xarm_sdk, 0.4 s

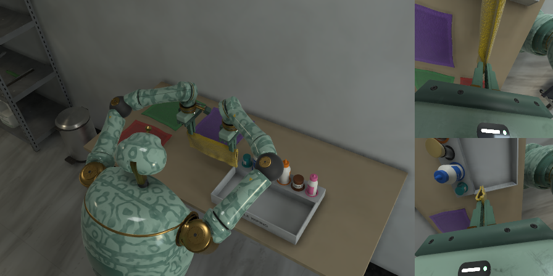R 535 -94 231, 1 1 -100, -100 1 -1, 5. L 535 110 230, 0 0 -100, -100 1 0, 6. Base. Camera -390 -724 1379, 56 45 -70, 57 -82 -8
right.set_servo_cartesian([534.9, -94.3, 231.0, -179.5, 0.3, -90.3])
right.set_gripper_position(35)
left.set_servo_cartesian([535.0, 110.0, 230.3, 180.0, 0.2, -90.6])
left.set_gripper_position(49)
base.move(0.0, 0.0, 0.0)

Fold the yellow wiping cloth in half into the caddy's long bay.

right.set_servo_cartesian([534.9, -95.3, 230.9, -179.5, 0.3, -90.3])
right.set_gripper_position(0)
left.set_servo_cartesian([535.2, 109.9, 230.2, 180.0, 0.4, -90.6])
left.set_gripper_position(35)
base.move(-3.5, -112.5, 0.0)
